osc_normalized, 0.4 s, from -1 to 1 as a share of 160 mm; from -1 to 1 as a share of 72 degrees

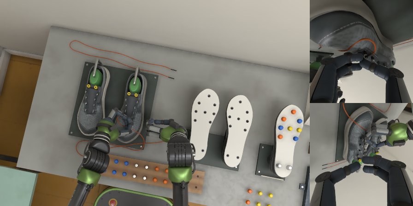R 584 -20 172, 30 71 -64, -44 69 57, 3, tips 0 -11 129, 12 10 130, -12 10 131. L 588 80 85, 57 -50 -66, 76 63 18, 0, tips 0 5 128, 12 -5 130, -12 -4 130. Base. Camera 489 -66 1452, 13 4 -99, 19 -98 -1

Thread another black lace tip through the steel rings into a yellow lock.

[-0.004, -0.227, 0.170, 0.317, 0.110, -0.256, 0.92, 0.000, 0.000, 0.000, 0.000, 0.000, 0.000, 0.000, 0.000, 0.000, -0.027, -0.150, 0.113, -0.172, 0.061, 0.046, 1.00, 0.000, 0.007, 0.007, 0.000, -0.006, 0.000, 0.000, -0.001, 0.006, 0.000, 0.000, 0.000]
